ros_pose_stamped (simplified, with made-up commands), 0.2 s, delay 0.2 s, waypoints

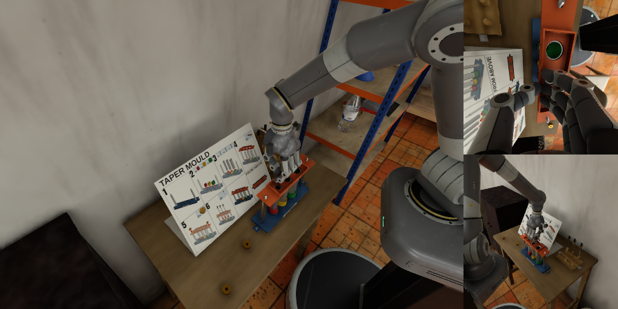R 469 -34 189, -11 4 -99, -93 35 12, 0, tips 0 -11 175, 30 9 178, 0 10 178, -30 10 178. Base. Camera 380 552 822, 30 -65 -69, -91 -41 -1
pose: {position: {x: 0.4687, y: -0.0337, z: 0.1886}, orientation: {x: 0.566, y: -0.822, z: -0.048, w: 0.035}}
gripper: {position: 0.0000}
thumb: {thumb_x: 0.0000, thumb_y: -0.0105, thumb_z: 0.1751}
index: {index_x: 0.0303, index_y: 0.0094, index_z: 0.1776}
middle: {middle_x: 0.0000, middle_y: 0.0096, middle_z: 0.1776}
ring: {ring_x: -0.0303, ring_y: 0.0096, ring_z: 0.1777}
base: {forward: 0.0000, left: 0.0000, turn_left: 0.000}

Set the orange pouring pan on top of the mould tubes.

pose: {position: {x: 0.4715, y: -0.0352, z: 0.1843}, orientation: {x: 0.565, y: -0.819, z: -0.082, w: 0.058}}
thumb: {thumb_x: 0.0000, thumb_y: 0.0126, thumb_z: 0.1630}
index: {index_x: 0.0303, index_y: -0.0057, index_z: 0.1704}
middle: {middle_x: 0.0000, middle_y: -0.0030, middle_z: 0.1716}
ring: {ring_x: -0.0303, ring_y: -0.0045, ring_z: 0.1716}
base: {forward: -0.0001, left: 0.0000, turn_left: 0.000}
